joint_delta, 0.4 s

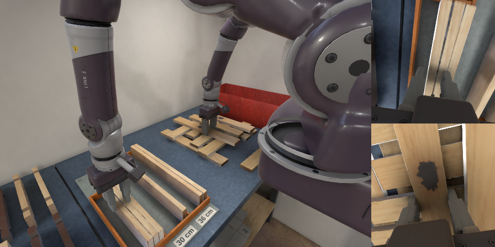R joints -3 65 8 86 1 20 1, 498 -164 42, 1 0 -100, 3 -100 0, 46. L joints 22 55 10 106 2 8 -24, 401 327 67, 1 0 -100, 0 -100 0, 28. Torso joints 854. Base. Camera 31 448 456, 64 -63 -44, -71 -71 -2

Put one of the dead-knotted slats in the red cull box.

R499485499509495507505490 L501489499507510507489500 B500500500
